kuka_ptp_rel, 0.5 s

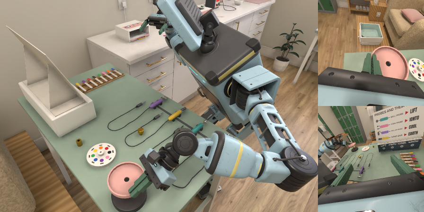R joints 7 69 93 144 -56 68 14, 303 -303 299, 73 62 -29, 64 -77 -5, 110. L joints 114 74 -70 111 -127 64 50, 621 432 114, 79 11 -60, 13 -99 -1, 3. Torso joints 307. Base. Camera 667 742 685, -28 -72 -63, -93 37 0

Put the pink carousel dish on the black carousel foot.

R: PTP_REL {A1 0.01, A2 0.05, A3 0.03, A4 0.03, A5 -0.01, A6 -0.02, A7 0.08}
L: PTP_REL {A1 -5.92, A2 0.61, A3 -1.64, A4 0.12, A5 -5.84, A6 -5.42, A7 3.95}
L: GRIP(0.2)
